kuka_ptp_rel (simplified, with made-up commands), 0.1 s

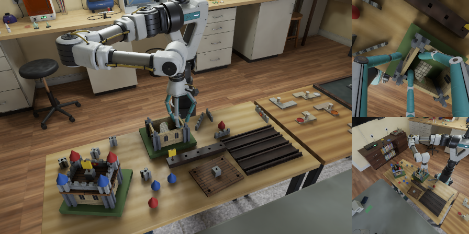R joints 101 72 -98 121 -90 85 -31, 401 -268 84, 2 2 -100, -17 -98 -2, 42, tips 0 -28 199, 24 14 199, -23 14 199. Torso joints 276. Base. Camera 1082 -665 720, -69 38 -61, 51 86 -4

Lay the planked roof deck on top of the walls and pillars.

PTP_REL {A1 0.57, A2 0.06, A3 0.50, A4 0.20, A5 0.66, A6 0.80, A7 0.13}
GRIP(43.0)
